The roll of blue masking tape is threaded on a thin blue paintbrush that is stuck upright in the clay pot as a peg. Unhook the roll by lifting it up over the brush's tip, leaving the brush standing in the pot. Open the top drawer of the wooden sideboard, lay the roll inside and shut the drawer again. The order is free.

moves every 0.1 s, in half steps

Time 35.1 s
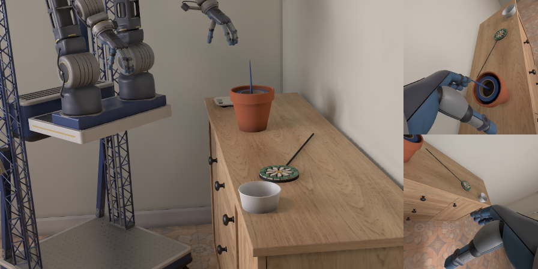C517 R437572688500600500575500434081t513490603i518589604m503590605r489590602e373495765 L518563747500600500425500566081t513510603i518411604m503411605r489410602e431492801

R498498501 L498498501
Lm500501500
Li498500500m500516499r500509501
Li496500500m500537488r500536496
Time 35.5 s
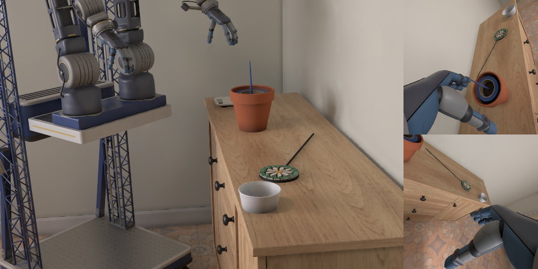C517 R437572688500600500575500434081t513490603i518589604m503590605r489590602e373495765 L518563747500600500425500566081t513510603i517411604m503414605r489411602e431492801

Li496500500m501548468r502554473
Li497500500m502538463r502546457
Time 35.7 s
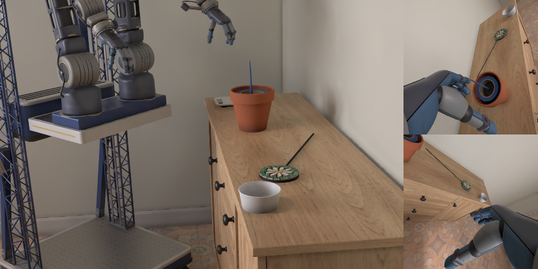C517 R437572688500600500575500434081t513490603i518589604m503590605r489590602e373495765 L518563747500600500425500566069t513510603i515411604m504445594r489444598e431492801

Lm502518471r503524461
hold
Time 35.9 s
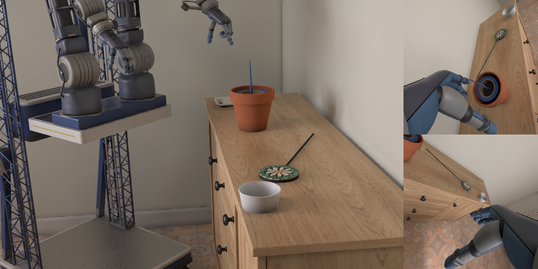C517 R437572688500600500575500434081t513490603i518589604m503590605r489590602e373495765 L518563747500600500425500566061t513510603i513411604m505463570r491467565e431492801

Lm500502494r500501493
Rt500501500i500499500m500499500r500499500 Lt500499500i500501500m500500496r500499495
